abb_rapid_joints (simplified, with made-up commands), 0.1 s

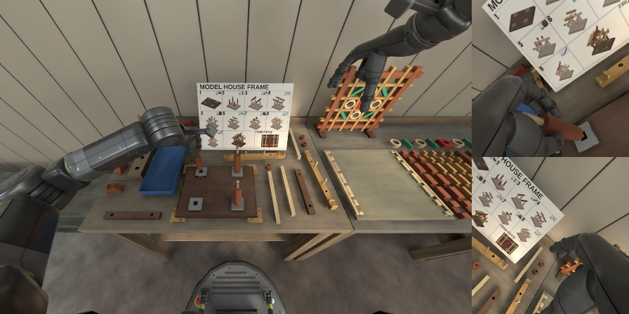R joints 115 61 -76 106 88 -89 36, 471 -271 1162, 0 0 -100, 99 17 0, 96, tips 15 -12 123, 23 106 124, 6 106 125, -10 40 66, -21 39 60. L joints 70 42 -63 118 44 -92 64, 490 143 933, 0 -1 -100, -100 0 0, 18, tips 15 -28 124, 24 -61 125, 6 -61 125, -10 -43 56, -22 -42 50. Torso joints 261. Base. Head 0 45. Camera 107 -1 1348, 66 0 -75, 0 -100 0
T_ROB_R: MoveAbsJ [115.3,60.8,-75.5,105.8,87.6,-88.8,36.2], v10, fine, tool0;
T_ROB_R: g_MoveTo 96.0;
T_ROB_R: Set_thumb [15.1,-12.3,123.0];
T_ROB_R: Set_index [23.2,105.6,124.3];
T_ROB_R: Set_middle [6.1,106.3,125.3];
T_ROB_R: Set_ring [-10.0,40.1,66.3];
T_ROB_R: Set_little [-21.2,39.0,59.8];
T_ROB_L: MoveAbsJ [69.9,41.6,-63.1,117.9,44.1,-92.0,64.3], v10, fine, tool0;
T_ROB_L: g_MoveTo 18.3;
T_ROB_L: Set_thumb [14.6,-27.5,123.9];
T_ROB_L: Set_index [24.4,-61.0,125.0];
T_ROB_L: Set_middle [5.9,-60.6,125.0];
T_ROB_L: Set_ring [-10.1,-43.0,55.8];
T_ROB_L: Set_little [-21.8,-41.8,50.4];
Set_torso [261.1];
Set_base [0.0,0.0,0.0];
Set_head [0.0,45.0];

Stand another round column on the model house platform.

T_ROB_R: MoveAbsJ [115.3,60.7,-75.5,105.8,87.5,-88.8,36.1], v10, fine, tool0;
T_ROB_R: Set_thumb [14.9,-12.0,123.1];
T_ROB_R: Set_index [22.6,105.6,124.3];
T_ROB_R: Set_middle [5.4,106.3,125.3];
T_ROB_R: Set_ring [-10.1,40.2,66.3];
T_ROB_R: Set_little [-20.9,39.0,59.9];
T_ROB_L: MoveAbsJ [69.6,40.8,-63.8,116.8,43.5,-92.5,64.3], v50, fine, tool0;
T_ROB_L: g_MoveTo 3.9;
T_ROB_L: Set_thumb [14.4,-38.3,121.0];
T_ROB_L: Set_index [22.8,-56.4,123.3];
T_ROB_L: Set_middle [6.0,-54.1,122.2];
T_ROB_L: Set_ring [-10.2,-43.2,55.7];
T_ROB_L: Set_little [-21.0,-41.0,51.0];
Set_head [0.0,44.9];
